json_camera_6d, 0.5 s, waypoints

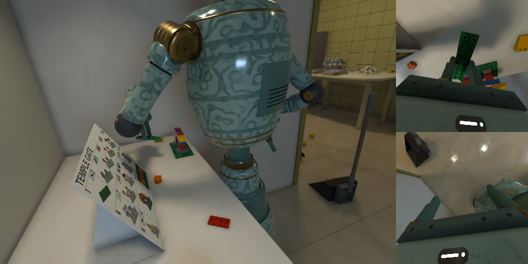R 419 69 1125, 52 81 26, -18 40 -90, 110. L -256 19 1002, 22 93 31, 29 -36 88, 31. Base. Camera 1240, -8 -93 -37
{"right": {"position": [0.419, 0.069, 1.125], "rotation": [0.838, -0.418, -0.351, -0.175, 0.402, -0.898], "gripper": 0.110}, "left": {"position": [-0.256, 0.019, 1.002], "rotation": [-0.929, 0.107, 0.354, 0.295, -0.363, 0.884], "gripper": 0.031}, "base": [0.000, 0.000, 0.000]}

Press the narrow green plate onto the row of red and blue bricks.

{"right": {"position": [0.419, 0.070, 1.124], "rotation": [0.838, -0.418, -0.351, -0.176, 0.402, -0.898], "gripper": 0.110}, "left": {"position": [-0.217, -0.027, 1.032], "rotation": [-0.751, -0.030, 0.659, 0.631, -0.325, 0.704], "gripper": 0.021}, "base": [0.000, 0.000, 0.000]}
